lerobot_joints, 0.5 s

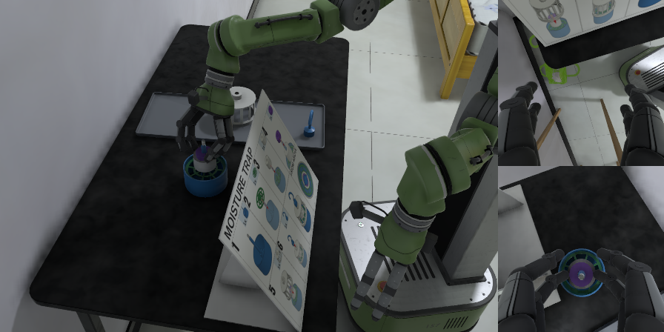R joints -20 31 23 41 39 -81 81, 683 88 114, 32 38 -86, 77 -64 0, 48, tips 18 -32 147, 18 32 147, -18 27 145, -18 -28 145. L joints 42 -13 46 82 132 138 141, 394 455 114, 14 2 -99, -57 -81 -9, 126, tips 18 74 147, 18 -74 147, -18 -74 147, -18 74 147. Torso joints 709. Base. Camera 684 889 823, -10 -72 -69, -99 13 1
{"right_j1.pos": -19.9, "right_j2.pos": 31.2, "right_j3.pos": 23.2, "right_j4.pos": 40.5, "right_j5.pos": 38.9, "right_j6.pos": -81.5, "right_j7.pos": 80.7, "right_grip.pos": 38, "right_thumb_x.pos": 18.4, "right_thumb_y.pos": -32.3, "right_thumb_z.pos": 146.6, "right_index_x.pos": 18.4, "right_index_y.pos": 31.8, "right_index_z.pos": 146.8, "right_middle_x.pos": -18.4, "right_middle_y.pos": 27.3, "right_middle_z.pos": 145.0, "right_ring_x.pos": -18.4, "right_ring_y.pos": -27.8, "right_ring_z.pos": 145.1, "left_j1.pos": 42.2, "left_j2.pos": -13.3, "left_j3.pos": 46.0, "left_j4.pos": 82.0, "left_j5.pos": 132.0, "left_j6.pos": 138.5, "left_j7.pos": 141.3, "left_grip.pos": 100, "left_thumb_x.pos": 18.4, "left_thumb_y.pos": 74.0, "left_thumb_z.pos": 146.6, "left_index_x.pos": 18.4, "left_index_y.pos": -74.1, "left_index_z.pos": 146.5, "left_middle_x.pos": -18.4, "left_middle_y.pos": -74.1, "left_middle_z.pos": 146.5, "left_ring_x.pos": -18.4, "left_ring_y.pos": 74.1, "left_ring_z.pos": 146.5, "t1.pos": 708.6, "forward.pos": 0.0, "left.pos": 0.0, "turn_left.pos": 0.0}

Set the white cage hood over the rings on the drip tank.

{"right_j1.pos": -18.2, "right_j2.pos": 22.0, "right_j3.pos": 30.5, "right_j4.pos": 47.9, "right_j5.pos": 41.3, "right_j6.pos": -87.5, "right_j7.pos": 84.0, "right_grip.pos": 38, "right_thumb_x.pos": 18.4, "right_thumb_y.pos": -32.5, "right_thumb_z.pos": 146.6, "right_index_x.pos": 18.4, "right_index_y.pos": 32.0, "right_index_z.pos": 146.7, "right_middle_x.pos": -18.4, "right_middle_y.pos": 31.2, "right_middle_z.pos": 146.5, "right_ring_x.pos": -18.4, "right_ring_y.pos": -31.9, "right_ring_z.pos": 146.5, "left_j1.pos": 42.2, "left_j2.pos": -13.4, "left_j3.pos": 46.1, "left_j4.pos": 82.1, "left_j5.pos": 131.9, "left_j6.pos": 138.5, "left_j7.pos": 141.2, "left_grip.pos": 100, "left_thumb_x.pos": 18.4, "left_thumb_y.pos": 74.0, "left_thumb_z.pos": 146.6, "left_index_x.pos": 18.4, "left_index_y.pos": -74.1, "left_index_z.pos": 146.5, "left_middle_x.pos": -18.4, "left_middle_y.pos": -74.1, "left_middle_z.pos": 146.5, "left_ring_x.pos": -18.4, "left_ring_y.pos": 74.1, "left_ring_z.pos": 146.5, "t1.pos": 708.6, "forward.pos": 0.0, "left.pos": -0.1, "turn_left.pos": 0.0}
